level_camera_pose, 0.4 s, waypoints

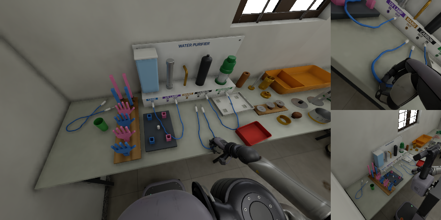R 255 621 203, -21 98 -4, -19 0 98, 0, tips 14 28 91, 16 42 92, 5 38 53, -9 36 47. Base. Head -11 53. Camera 624, 0 80 60, 100 0 0
R564655301479598496481500598000t500500500i500500500m500500500r500500500 B500500500 E500500

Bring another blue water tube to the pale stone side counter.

R564655301479598496481500598016t500492501i498519499m500499507r500498508
